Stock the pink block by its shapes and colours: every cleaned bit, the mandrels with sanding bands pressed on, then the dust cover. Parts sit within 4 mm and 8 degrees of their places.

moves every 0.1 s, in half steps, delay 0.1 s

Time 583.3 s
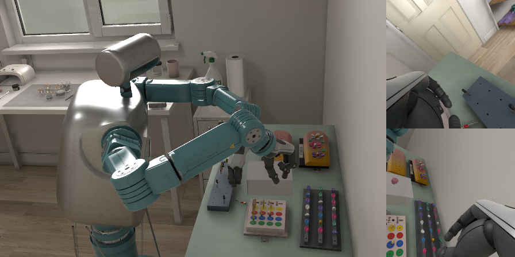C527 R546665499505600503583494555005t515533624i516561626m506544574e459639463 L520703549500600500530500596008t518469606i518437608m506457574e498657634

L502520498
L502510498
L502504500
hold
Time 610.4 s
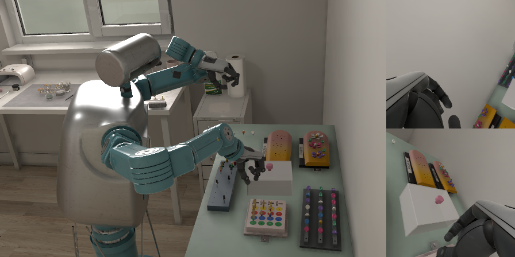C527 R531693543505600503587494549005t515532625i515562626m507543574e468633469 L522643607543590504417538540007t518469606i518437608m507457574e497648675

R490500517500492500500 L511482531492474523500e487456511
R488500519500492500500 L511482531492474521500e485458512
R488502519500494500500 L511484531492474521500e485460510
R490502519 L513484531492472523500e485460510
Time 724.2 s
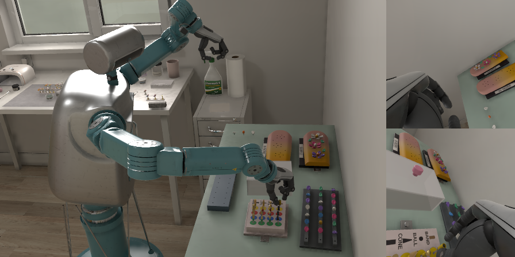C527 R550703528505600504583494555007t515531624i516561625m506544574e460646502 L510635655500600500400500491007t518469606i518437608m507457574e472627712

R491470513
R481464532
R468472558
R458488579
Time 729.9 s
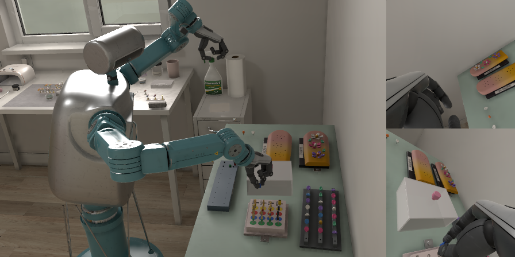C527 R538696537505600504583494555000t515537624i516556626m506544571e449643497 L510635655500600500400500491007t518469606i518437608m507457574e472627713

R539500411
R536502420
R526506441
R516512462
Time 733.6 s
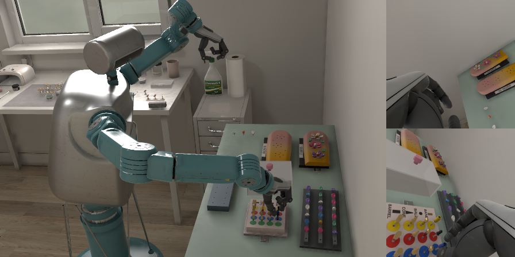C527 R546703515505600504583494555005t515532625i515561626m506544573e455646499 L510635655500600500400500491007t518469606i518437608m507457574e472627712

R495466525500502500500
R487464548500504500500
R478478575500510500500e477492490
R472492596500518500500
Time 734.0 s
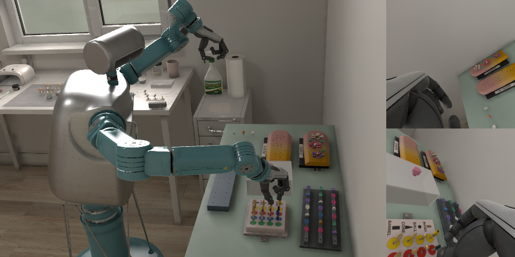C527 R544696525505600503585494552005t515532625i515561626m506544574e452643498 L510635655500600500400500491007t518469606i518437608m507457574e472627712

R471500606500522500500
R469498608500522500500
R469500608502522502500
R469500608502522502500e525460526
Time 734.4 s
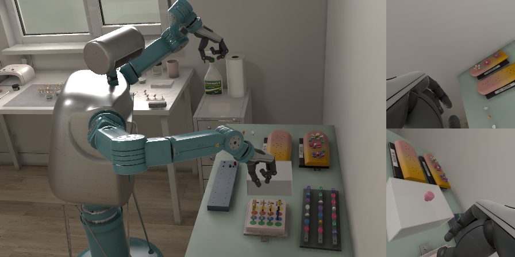C527 R538696547505600502592494538005t515532625i515561626m506544574e452636500 L510635655500600500400500491007t518469606i518437608m507457574e472627712

R471500608502522500500e536460534
R471500606502522500500e543456544
R471500606502522500500e552456557
R471502608500522500500e557456566
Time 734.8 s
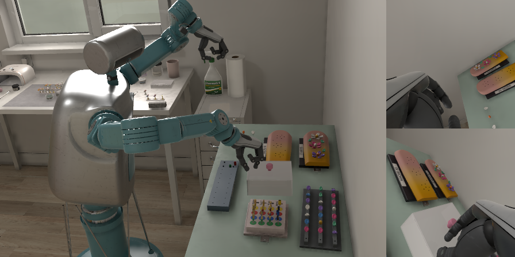C527 R532696567506600501597494525005t515532625i515561626m506544574e458629506 L510635655500600500400500491007t518469606i518437608m507457574e472627712

R471502608500522500500e561458580
R471500606502522502500e563478582
R472504596502518502500e560502570
R476512581502510500500e554522557
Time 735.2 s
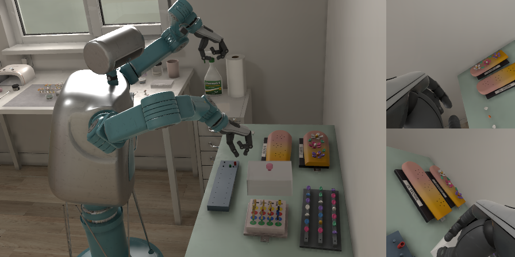C527 R526696590506600500599494509005t515532625i515561626m506544574e471622522 L510635655500600500400500491007t518469606i518437608m507457574e472627712

R486520554502504500500e542534536
R493524527e528536515
R497520508e515526504
R500512502500500500500
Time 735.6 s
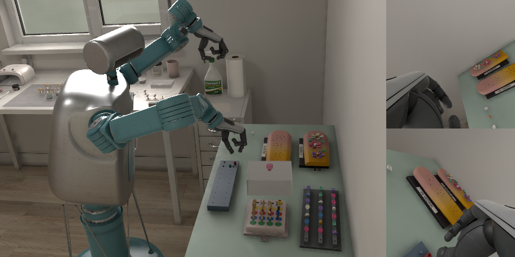C527 R523701600506600501600494506005t515532625i515561626m506544574e481628531 L510635655500600500400500491007t518469606i518437608m507457574e472627712

hold
hold
R500500498
hold
hold
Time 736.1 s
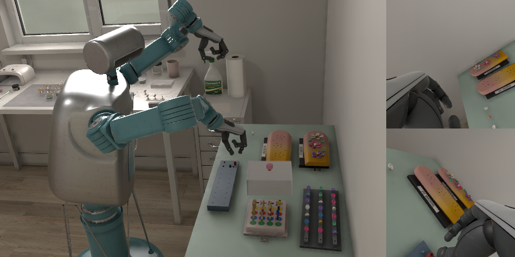C527 R523701600506600500600494506005t515532625i515561626m506544574e481629531 L510635655500600500400500491007t518469606i518437608m507457574e472627713

R498508500
R494518499
R494534499
R496544500
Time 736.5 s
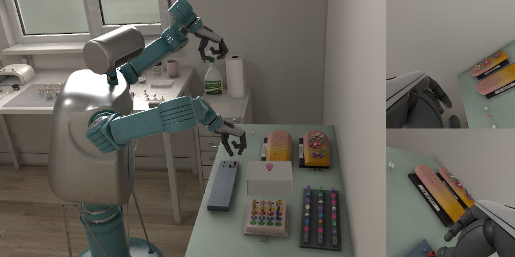C527 R522704600506600500600494506005t515532625i515561626m506544574e482631531 L510635655500600500400500491007t518469606i518437608m507457574e472627713

R498540500
R498526500t500503500i501495500
R500514500t500506500i501493500
Ri501493500
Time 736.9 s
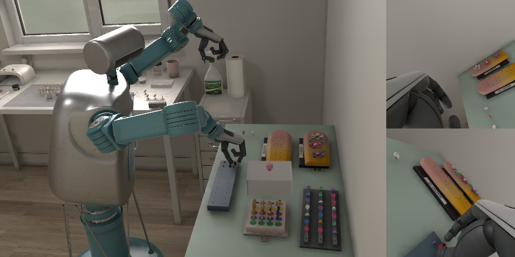C527 R522711600506600500600494506003t515533625i516559626m506544574e484634532 L510635655500600500400500491007t518469606i518437608m507457574e472627713

Rt500505500i501493499
Rt500502499i500496498
Rm500500498
hold
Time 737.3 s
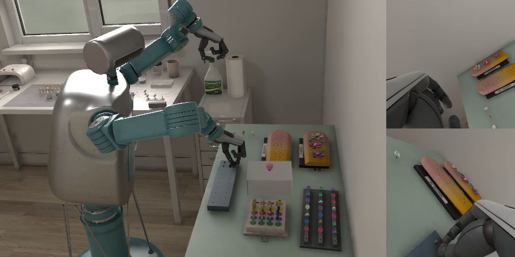C527 R522712600506600500600494506000t515536625i516555626m506544574e484634532 L510635655500600500400500491007t518469606i518437608m507457574e472627713

Rm500500498
R500496500m500500498
R500486500
R500464500
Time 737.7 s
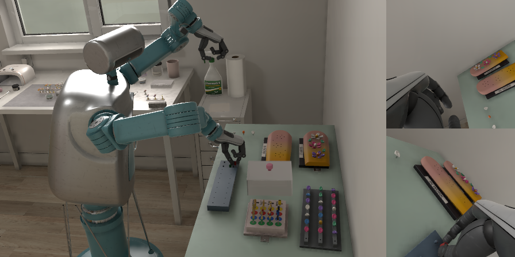C527 R522711600506600500600494506000t515535624i516555625m507544572e484634532 L510635655500600500400500491007t518469606i518437608m507457574e472627713

R502444496
R506432479500496500500
R514434458500492500500e456482444
R523458431500484500500e447510421
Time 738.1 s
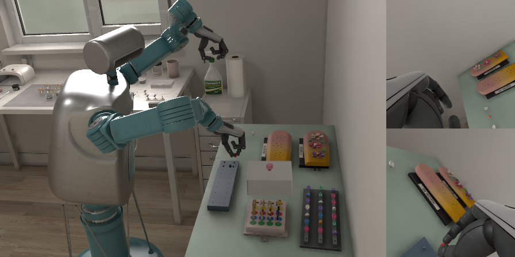C527 R522701598506600500600494507000t515535624i516555625m507544571e480628529 L510635655500600500400500491007t518469606i518437608m507457574e472627713

R531486410500478500500
R534500402500476500500
R534500400500476500500
R534500402500476500500
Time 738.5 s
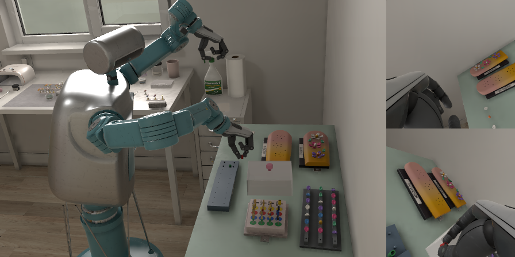C527 R528695581506600502598494521000t515535624i516555625m507544571e467632512 L510635655500600500400500491007t518469606i518437608m507457574e472627713

R534500400498476500500
R534502400498476500500e458538462
R534500402500476498500
R534502402498476498500
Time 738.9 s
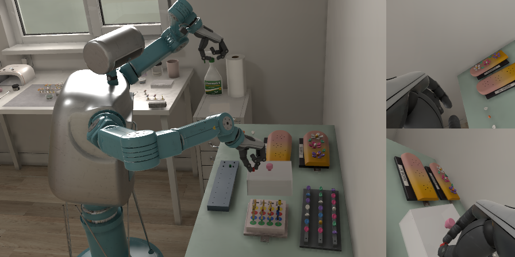C527 R535695559505600503592494538000t515535624i516555625m507544571e456640501 L510635655500600500400500491007t518469606i518437608m507457574e472627713

R532500400498476500500
R532500400498480500500
R534500402498486500500
R532500408
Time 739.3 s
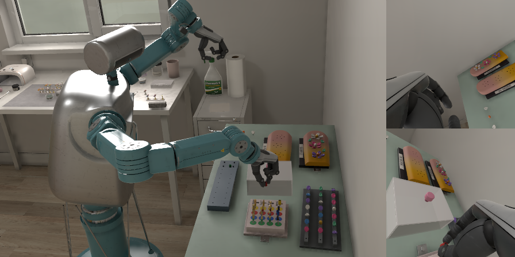C527 R542696538505600504585494552000t515535624i516555625m507544571e453645498 L510635655500600500400500491007t518469606i518437608m507457574e472627712

R528500419
R520506440
R514512460
R508512481
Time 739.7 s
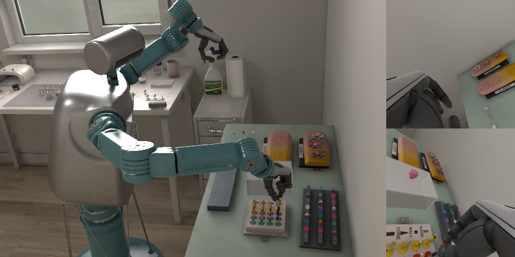C527 R548696520504600503584495555000t515535624i516555625m507544571e457646500 L510635655500600500400500491007t518469606i518437608m507457574e472627712

R503508494
R500502500500500498500
hold
hold
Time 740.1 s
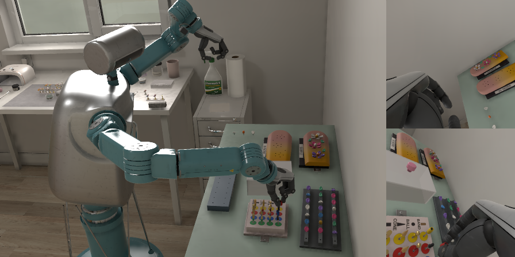C527 R549698518505600503584494555000t515535624i516555625m507544571e457647500 L510635655500600500400500491007t518469606i518437608m507457574e472627712

hold
R496502504
R495504507
R493506507
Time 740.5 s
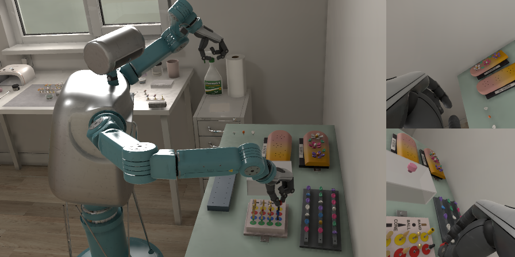C527 R549698519505600503584494555000t515535624i516555625m507544571e456647499 L510635655500600500400500491007t518469606i518437608m507457574e472627712

R493506507
R495506507
R497508508
R501508506
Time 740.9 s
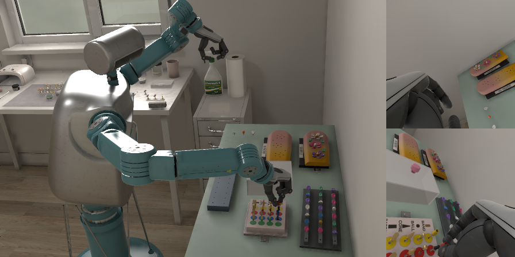C527 R547699520505600503584494555000t515535624i516555625m507544571e456647499 L510635655500600500400500491007t518469606i518437608m507457574e472627712

R502506502
R502506500
R502506500
R500506500
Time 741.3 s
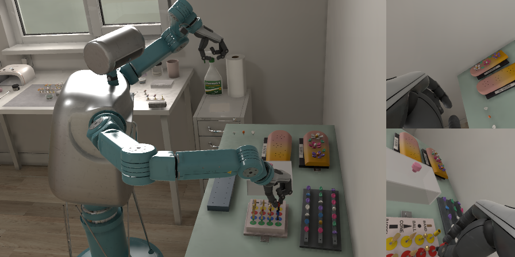C527 R548701521505600503584494555000t515535624i516555625m507544571e456647499 L510635655500600500400500491007t518469606i518437608m507457574e472627712

R500504500
hold
hold
R500504500
R500508502i500498500
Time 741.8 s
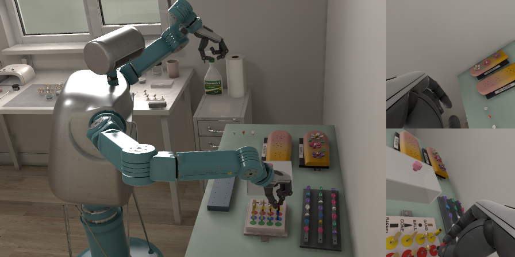C527 R548702521505600503584494555000t515535624i516555625m507544571e456647499 L510635655500600500400500491007t518469606i518437608m507457574e472627712

R500510502t500501500i500499500
Rt500499500i500501500
R500504500t500498500
Rt500498500i500502500
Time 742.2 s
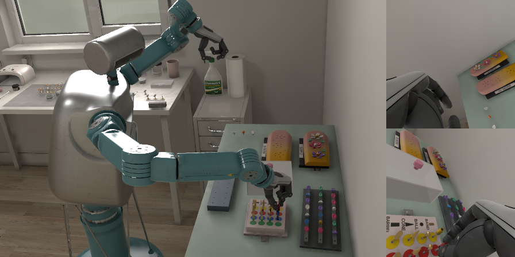C527 R548703521505600503584494555000t515535625i516556626m507544571e456648499 L510635655500600500400500491007t518469606i518437608m507457574e472627712

Rt500497500i500503500
Ri499504500
Rt500499500m500500502
R500498500
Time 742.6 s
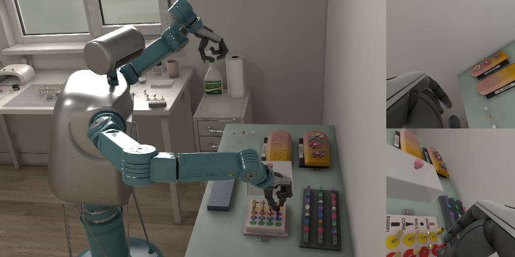C527 R548703521505600503584494555004t515532625i516558626m507544571e456648499 L510635655500600500400500491007t518469606i518437608m507457574e472627712

R500488500
R498478504i500501500m500500502
R492468519
R484466538500504500500
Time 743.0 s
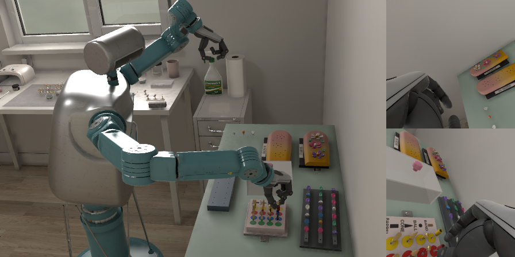C527 R548700522505600503584494555005t515532625i515561626m507544574e455647499 L510635655500600500400500491007t518469606i518437608m507457574e472627712

R473476563500516502500
R465490584500528502500e477496488
R462498595500532500500
R462500595502532500500
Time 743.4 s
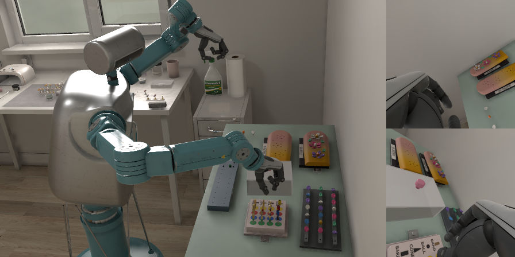C527 R542696534505600502589495545005t515532625i516561626m507544574e452645497 L510635655500600500400500491007t518469606i518437608m507457574e472627712

R462500595502532500500
R462502595502534500500
R462500595502534500500
R462500593500534500500e548464537
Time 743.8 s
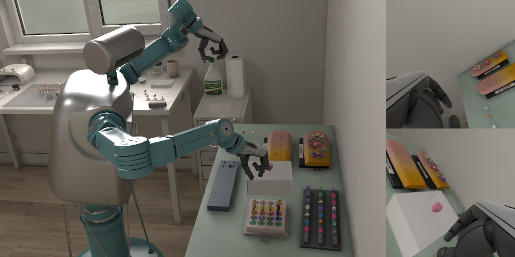C527 R534696554506600501597494523005t515532625i516561626m507544574e454641499 L510635655500600500400500491007t518469606i518437608m507457574e472627712

R462500593500532500500
R462500595502532500500
R462500595502534502500
R462502593502532502500
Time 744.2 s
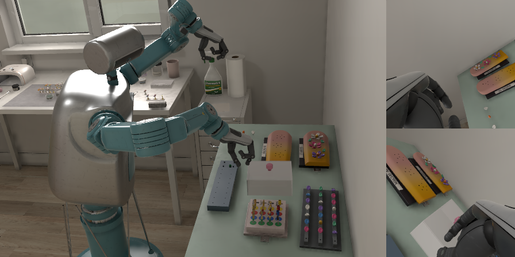C527 R525696577506600499600494496005t515532625i516561626m507544574e470629515 L510635655500600500400500491007t518469606i518437608m507457574e472627712

R465506584500524500500e561480586
R471512571500516500500e554506571
R481520546e537516544
R492524521
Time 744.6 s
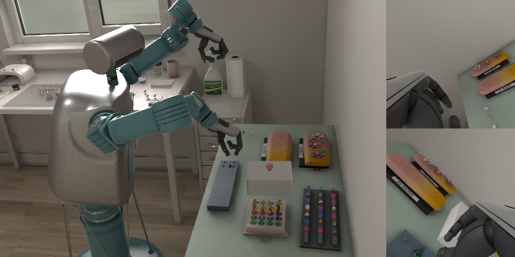C527 R518697592506600498598494481005t515532625i516561626m507544574e479627529 L510635655500600500400500491007t518469606i518437608m507457574e472627712

R497518506
R500512502
hold
hold
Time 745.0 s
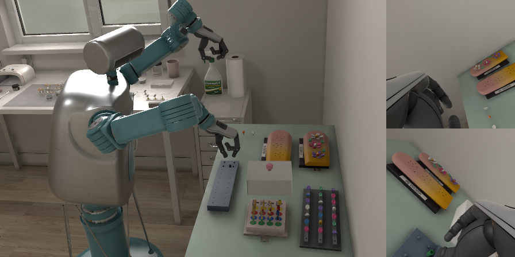C527 R517701595506600499598494480005t515532625i516561626m507544574e482629532 L510635655500600500400500491007t518469606i518437608m507457574e472627712

hold
R500508500
R500518500
R500534500
R498544500
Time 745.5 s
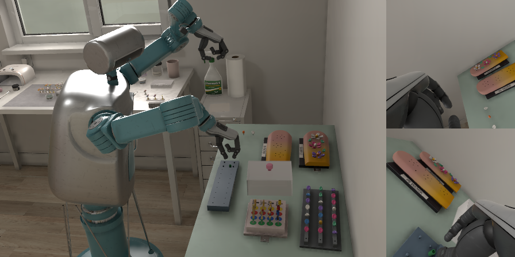C527 R517704595506600499598494480005t515532625i516561626m507544574e483631533 L510635655500600500400500491007t518469606i518437608m507457574e472627713

R500538500
R500526500t500504500i500497500
R500514500t501506500i501495500
R500508500i501494500
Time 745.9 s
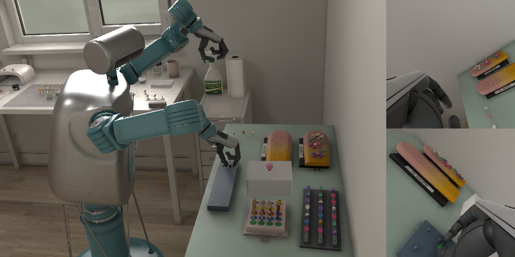C527 R517711595506600499598494481003t515534625i516560626m507544574e485634534 L510635655500600500400500491007t518469606i518437608m507457574e472627712

Rt500506500i500494500
Rt500502499i500498499
Rt500502499i500498499m500500499
Rm500500498
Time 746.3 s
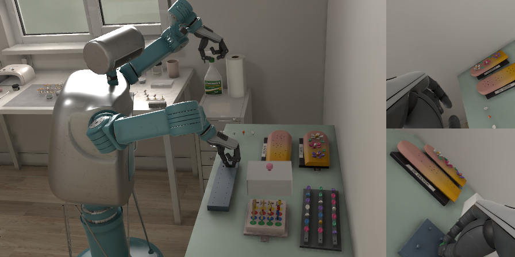C527 R517712595506600499598494480000t515537625i516556626m507544574e485634534 L510635655500600500400500491007t518469606i518437608m507457574e472627712

Rm500500497
R500494500
R500484500
R500462500
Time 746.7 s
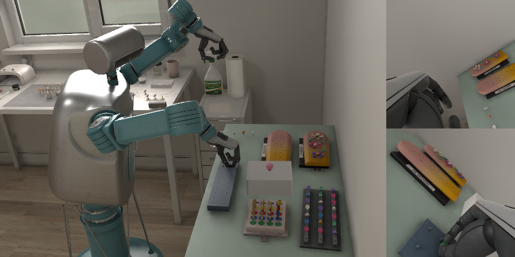C527 R517711595506600499598494480000t515537624i516557626m507544572e485634534 L510635655500600500400500491007t518469606i518437608m507457574e472627712

R502442496e482478482
R507432473500496500500e465478453
R517438448500488500500
R526464421500476500500
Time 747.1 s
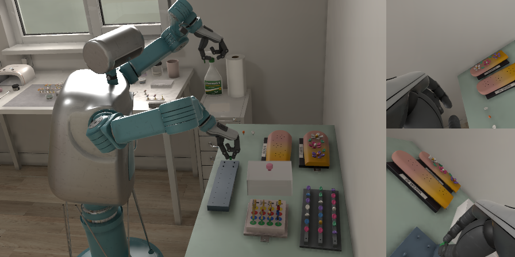C527 R518700593506600499598494481000t515537624i516557626m507544571e481629529 L510635655500600500400500491007t518469606i518437608m507457574e472627713

R534486402500468500500
R535498394500464500500
R535500394500464500500
R535500394500464500500
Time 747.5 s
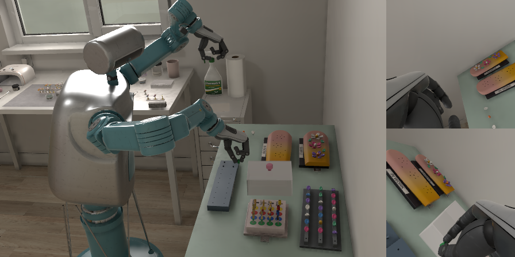C527 R525696571506600501600494506000t515537624i516557626m507544571e460637504 L510635655500600500400500491007t518469606i518437608m507457574e472627713

R537500393500464500500e434550451
R537500393498464498500e448544465
R535502394498464498500e463534478
R535500394498464498500e481524488
